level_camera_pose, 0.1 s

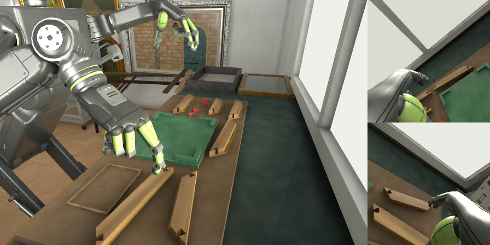R -98 232 363, 0 100 1, 90 0 -44, 96, tips 15 -12 123, 23 106 124, 6 106 125, -10 40 66, -21 39 60. L -29 79 741, 0 100 0, -95 0 30, 96, tips 15 12 123, 23 -106 124, 6 -106 125, -10 -40 66, -21 -39 60. Base. Camera 368, 0 41 91, 100 0 0
R476558341500600501590500456096t500500500i500500500m500500500r500500500l500500500 L493520435500600500405500530096t500500500i500500500m500500500r500500500l500500500 B500500500

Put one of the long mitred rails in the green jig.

R476558341500600501590500456091t500508501i500489501m500492500l501500501 L494521434500600500405500530091t500492501i500511501m500508500
